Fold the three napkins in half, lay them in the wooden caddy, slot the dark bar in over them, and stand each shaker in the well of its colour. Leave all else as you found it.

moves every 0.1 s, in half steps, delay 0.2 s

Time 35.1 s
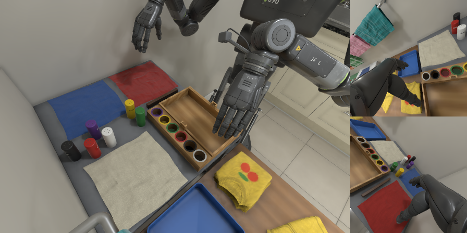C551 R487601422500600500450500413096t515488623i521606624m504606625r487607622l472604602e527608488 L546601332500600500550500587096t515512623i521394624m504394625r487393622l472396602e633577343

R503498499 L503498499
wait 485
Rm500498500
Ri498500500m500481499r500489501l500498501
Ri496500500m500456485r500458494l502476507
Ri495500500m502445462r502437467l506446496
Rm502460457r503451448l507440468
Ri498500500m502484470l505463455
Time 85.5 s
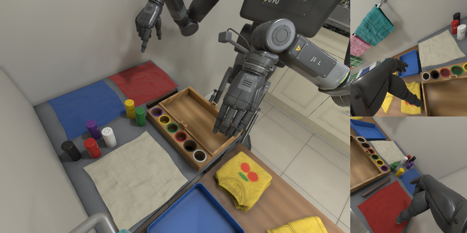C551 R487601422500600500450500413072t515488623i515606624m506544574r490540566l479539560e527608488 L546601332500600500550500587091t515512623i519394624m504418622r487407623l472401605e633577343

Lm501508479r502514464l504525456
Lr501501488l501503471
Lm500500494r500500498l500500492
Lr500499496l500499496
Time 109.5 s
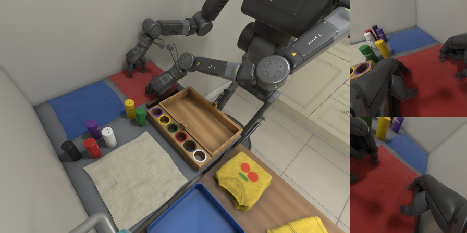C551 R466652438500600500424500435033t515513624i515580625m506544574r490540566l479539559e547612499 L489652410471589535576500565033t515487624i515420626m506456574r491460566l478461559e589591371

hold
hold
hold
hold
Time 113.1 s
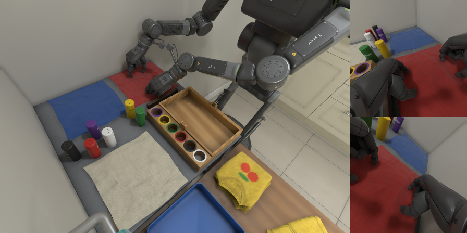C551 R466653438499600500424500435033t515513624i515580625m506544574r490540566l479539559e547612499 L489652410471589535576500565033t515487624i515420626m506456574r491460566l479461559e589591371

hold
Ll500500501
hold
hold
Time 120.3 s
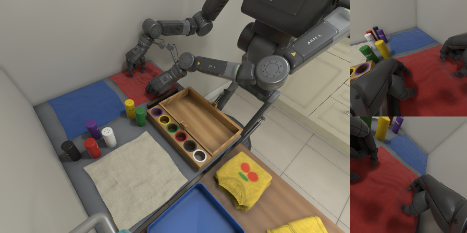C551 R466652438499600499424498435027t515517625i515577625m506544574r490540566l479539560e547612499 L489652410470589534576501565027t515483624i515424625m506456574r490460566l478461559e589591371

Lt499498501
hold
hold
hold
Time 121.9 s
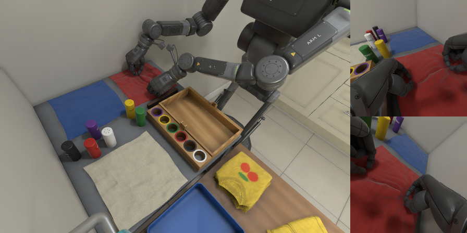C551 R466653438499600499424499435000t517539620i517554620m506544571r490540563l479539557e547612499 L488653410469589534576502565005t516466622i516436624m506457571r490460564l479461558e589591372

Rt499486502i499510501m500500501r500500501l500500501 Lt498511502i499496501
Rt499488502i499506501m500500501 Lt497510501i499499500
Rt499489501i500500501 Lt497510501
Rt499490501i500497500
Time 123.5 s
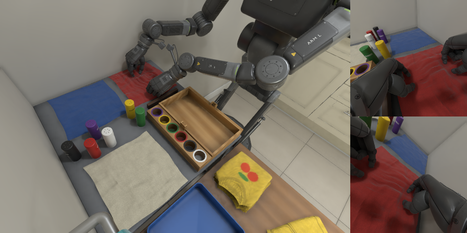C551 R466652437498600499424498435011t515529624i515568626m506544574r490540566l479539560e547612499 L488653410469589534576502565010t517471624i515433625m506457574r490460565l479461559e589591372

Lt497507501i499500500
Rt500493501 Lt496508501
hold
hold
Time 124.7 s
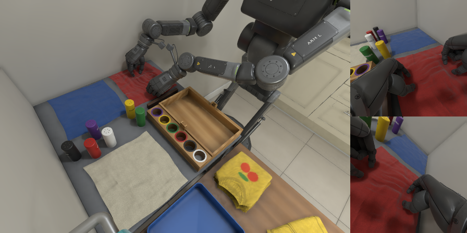C551 R466652437498600499424498435012t515528625i515567626m506544574r490540566l479539560e547612499 L488652410469589534576502565011t516472625i515433626m506457575r490460566l479461559e589591371

hold
Rt499493500 Lt495510500
hold
hold
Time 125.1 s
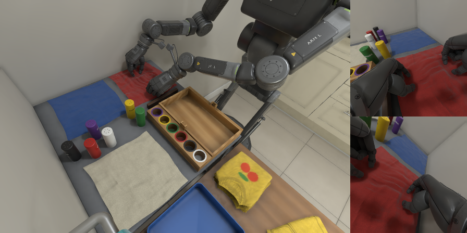C551 R466652437498600499424498435012t515527625i515567626m506544574r490540566l479539560e547612499 L488652410469589534576502565011t516472625i515433626m506457575r490460566l479461559e589591371

hold
Lt495508501
hold
hold
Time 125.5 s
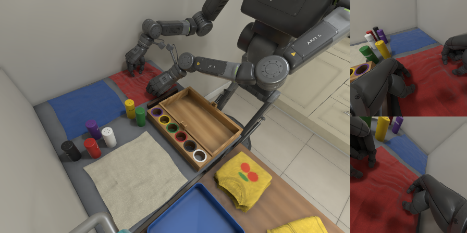C551 R466652437498600499424498435013t515526624i515567626m506544574r490540566l479539560e547612499 L488652410469589534576502565013t515474624i515433626m506457575r490460566l479461559e589591372

Rt500495501 Lt495507501
hold
hold
hold
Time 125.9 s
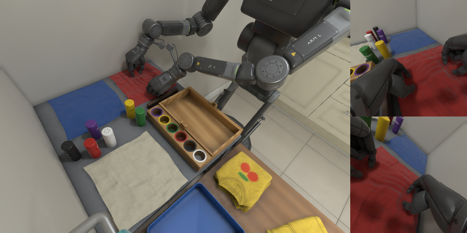C551 R466652437498600499424498435013t515526624i515567626m506544574r490540566l479539560e547612499 L488652410469589534576502565013t515474624i515433626m506457575r490460566l479461559e589591372

hold
Rt500496501
Lt495507501
hold
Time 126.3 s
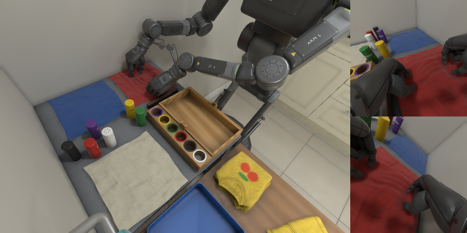C551 R466652437498600499424498435013t515527624i515567626m506544574r490540566l479539560e547612499 L488652410469589534576502565013t515473624i515433626m506457575r490460566l479461559e589591372

hold
Lt496506501
hold
hold
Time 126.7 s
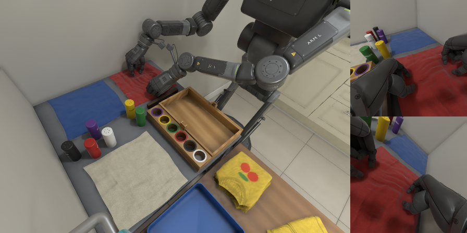C551 R466652437498600499424498435013t515527624i515567626m506544574r490540566l479539560e547612499 L488652410469589534576502565013t515473624i515433626m506457575r490460566l479461559e589591372

hold
hold
hold
Rt499496501
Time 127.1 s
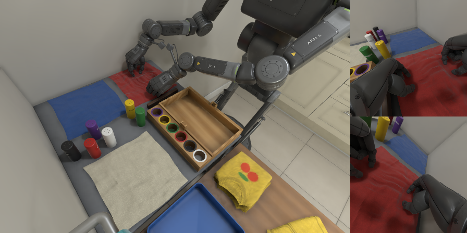C551 R466652437498600499424498435013t515527624i515567626m506544574r490540566l479539560e547612499 L488652410469589534576502565012t515473625i515433626m506457575r490460566l479461559e589591371

hold
hold
hold
hold
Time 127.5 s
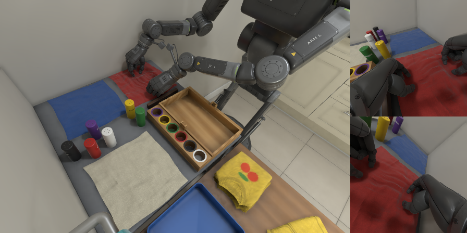C551 R466652437498600499424498435013t515527625i515567626m506544574r490540566l479539560e547612499 L488652410469589534576502565012t515473625i515433626m506457575r490460566l479461559e589591371

hold
hold
hold
hold
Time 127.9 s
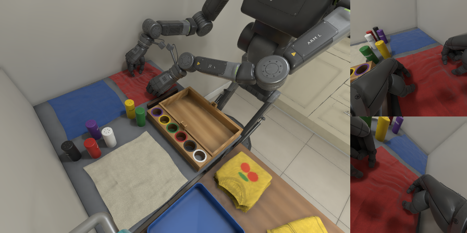C551 R466652437498600499424498435013t515527625i515567626m506544574r490540566l479539560e547612499 L488652410469589534576502565012t515473625i515433626m506457575r490460566l479461559e589591371

hold
hold
Rt500496500
hold
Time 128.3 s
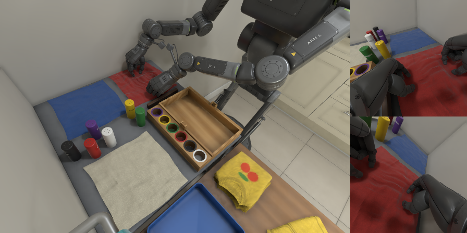C551 R466652437498600499424498435013t515527625i515567626m506544574r490540566l479539560e547612499 L488652410469589534576502565012t515473625i515433626m506457575r490460566l479461559e589591372

Lt497506500
hold
hold
hold
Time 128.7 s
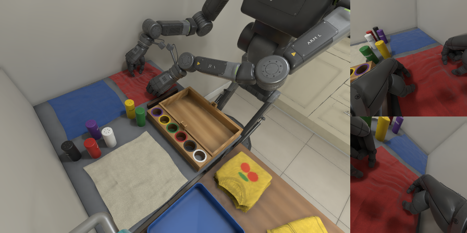C551 R466652437498600499424498435013t515527624i515567626m506544574r490540566l479539560e547612499 L488652410469589534576502565012t515473624i515433626m506457575r490460566l479461559e589591371

hold
hold
Rt500497501
hold
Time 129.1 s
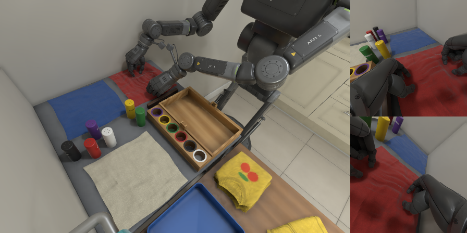C551 R466652437498600499424498435013t515527624i515567626m506544574r490540566l479539560e547612499 L488652410469589534576502565013t515473624i515433626m506457575r490460566l479461559e589591372

hold
hold
hold
hold
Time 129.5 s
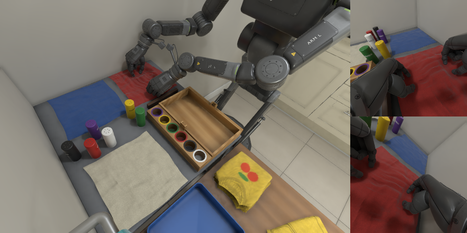C551 R466652437498600499424498435013t515527624i515567626m506544574r490540566l479539560e547612499 L488652410469589534576502565013t515473624i515433626m506457575r490460566l479461559e589591372

Lt496505501
hold
hold
hold
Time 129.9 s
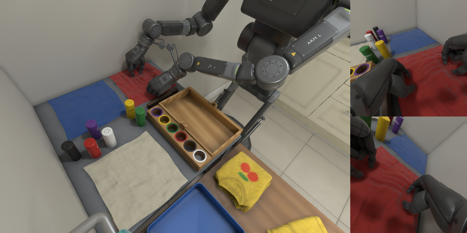C551 R466652437498600499424498435013t515527624i515567626m506544574r490540566l479539560e547612499 L488652410469589534576502565012t515473624i515433626m506457575r490460566l479461559e589591372

Rt500496501
hold
hold
hold
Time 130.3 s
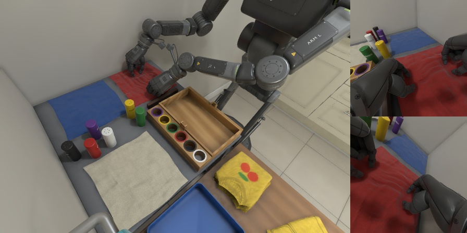C551 R466652437498600499424498435013t515527624i515567626m506544574r490540566l479539560e547612499 L488652410469589534576502565012t515473624i515433626m506457575r490460566l479461559e589591372

hold
hold
hold
hold
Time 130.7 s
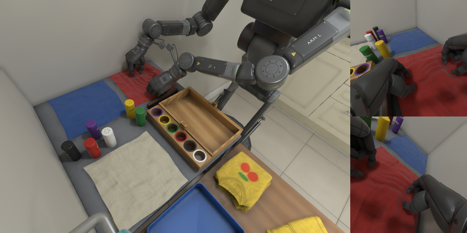C551 R466652437498600499424498435013t515527624i515567626m506544574r490540566l479539560e547612499 L488652410469589534576502565012t515473624i515433626m506457575r490460566l479461559e589591372

Lt496505501
hold
hold
hold
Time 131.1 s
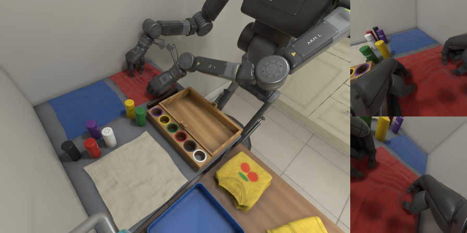C551 R466652437498600499424498435013t515527624i515567626m506544574r490540566l479539560e547612499 L488652410469589534576502565012t515473624i515433626m506457575r490460566l479461559e589591372

hold
hold
hold
hold
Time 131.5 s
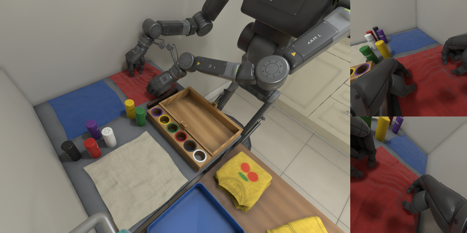C551 R466652437498600499424498435013t515527624i515567626m506544574r490540566l479539560e547612499 L488652410469589534576502565012t515473625i515433626m506457575r490460566l479461559e589591371

Lt497506501
hold
hold
hold
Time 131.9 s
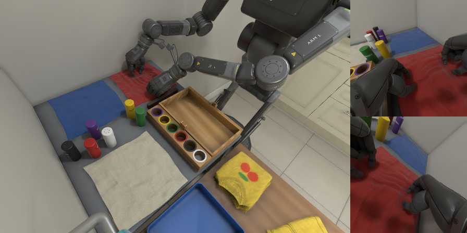C551 R466652437498600499424498435013t515527624i515567626m506544574r490540566l479539560e547612499 L488652410469589534576502565012t515473625i515433626m506457575r490460566l479461559e589591371

hold
hold
Rt499496501
hold
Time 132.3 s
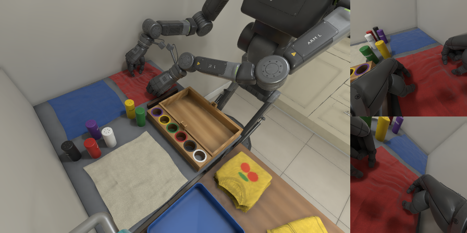C551 R466652437498600499424498435013t515527624i515567626m506544574r490540566l479539560e547612499 L488652410469589534576502565012t515473625i515433626m506457575r490460566l479461559e589591371

R502504501502500497500 L504506500501500498500
R502504501506500494500 L503506499504500493500
R502504501506500494500 L503506499504500493500
L503506499t496506500
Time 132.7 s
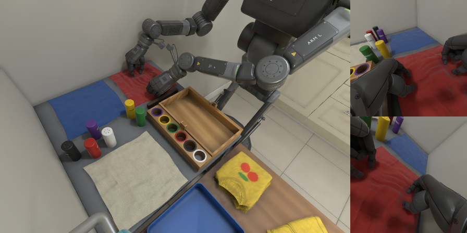C551 R466652437500600500424499435012t515527625i515567626m506544574r490540566l479539560e547612499 L488652410470589534576501565012t515472625i515433626m506457575r490460566l479461559e589591371

Rt500499500
Rt501503500i500498500 Lt498501500i500501500
Rt501508498i500495499 Lt500494499i501505499m500499499
Rt501513497i501490498m500500498r500501498l500500498 Lt502484496i502514496m500500497r500499498l500500498
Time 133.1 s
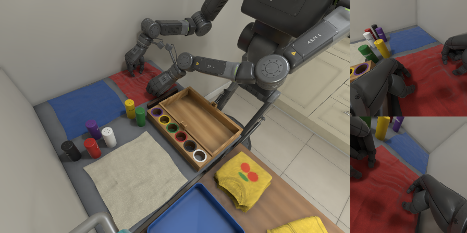C551 R466652437501600501424502435015t514524625i515567626m506544574r490540566l479539560e545612498 L488652410472589536576498565014t514475625i515434625m506457575r490460566l479461559e588590372

Rt501516496i502485496m500500497r500500497l501500497 Lt503475492i504523492m500500497r500500497l501500497
Rt501511497i502488496m500500497r500500497 L502504497500500500500t503478492m500500497r500500497
Rt500505499i501494498m500500497r500500497l501500497 L501500498t499509503i498488504m500500499r500500499l501500500
Rt499489503i498510503m500500502r500500502l500500502 Lm500500502r500500502l500500502
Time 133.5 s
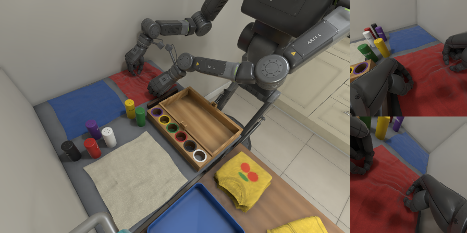C551 R466653438501600501424502435000t516539622i516556623m507544572r490540564l479539557e546612498 L489653410472589536576498565000t516459621i518449621m507457572r490460563l479461557e588590372

Rt499487503i498512504r500500502l500500502
Rt499490503i498509503m500500504r500500503l500500503 Lt499506502i499494502m500500503r500500503l500500502
Rt500496501i499505502 Lt499499500i499499500
Rl500500501 Lt500492498i501505498m500500498r500499499l500500499
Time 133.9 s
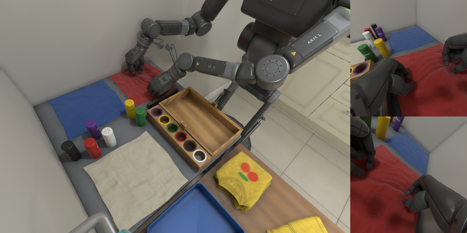C551 R466652438501600502424502435005t515531624i516559625m507544573r491540565l479539558e546612498 L489653410472589536576498565003t516467624i516440624m507457573r490460565l479461559e589590372

Rt501500500i499505501 Lt500488497i501510497m500500497r500500497l500500497
Rt500501500 Lt500487496i501510497m500500497l501500497
Ri499506501 Lm500500497r500500497l501499497
Rt500503500i499504502 Lt498507502i498491503m499500503r499500503l500500503
